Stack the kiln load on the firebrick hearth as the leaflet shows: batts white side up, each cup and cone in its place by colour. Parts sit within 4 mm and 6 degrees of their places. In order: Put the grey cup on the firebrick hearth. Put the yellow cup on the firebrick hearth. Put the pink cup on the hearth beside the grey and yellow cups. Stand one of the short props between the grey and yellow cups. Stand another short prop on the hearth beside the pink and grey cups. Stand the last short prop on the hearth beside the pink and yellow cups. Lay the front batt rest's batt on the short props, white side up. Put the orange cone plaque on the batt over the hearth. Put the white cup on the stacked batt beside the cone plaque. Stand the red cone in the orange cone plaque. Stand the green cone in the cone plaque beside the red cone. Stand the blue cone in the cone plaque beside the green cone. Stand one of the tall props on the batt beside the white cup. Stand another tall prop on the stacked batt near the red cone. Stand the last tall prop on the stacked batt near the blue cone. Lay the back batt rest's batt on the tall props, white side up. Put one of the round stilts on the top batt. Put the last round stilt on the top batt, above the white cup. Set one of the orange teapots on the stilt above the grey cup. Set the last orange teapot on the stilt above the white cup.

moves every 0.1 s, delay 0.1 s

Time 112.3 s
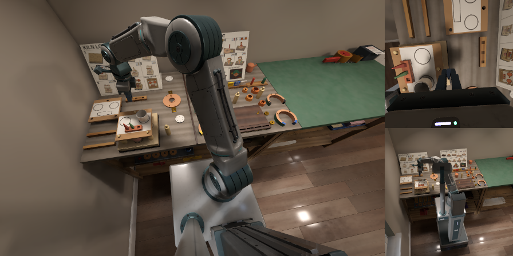C559 R426619368483599499483499599010e505535327

R522490444
R522501445
R520512449
R515522464
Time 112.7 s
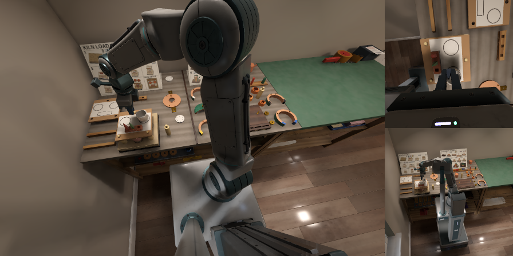C559 R435618344483599499483499599010e514524310

R509527480
R504522493500499500500
R501513498
R500505499500500500500
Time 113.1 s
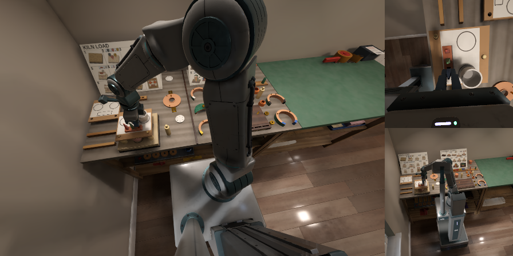C559 R439627336483599498482499598010e515522306

hold
R500501500
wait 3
R501501500
R500504501
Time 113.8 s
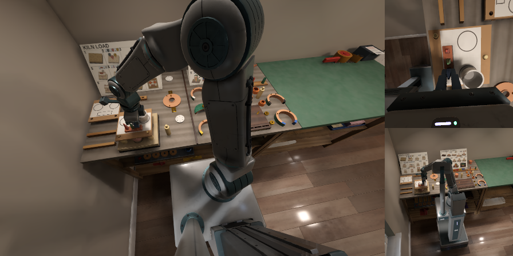C559 R439628336484599498482499598010e515523307

R500505501500500501500
R500506500
R501505500
R500505500
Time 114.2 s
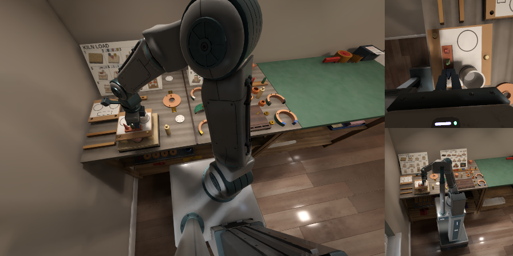C559 R439630336483598498482499598010e514523308

R500506500
R500505500
hold
R500500500
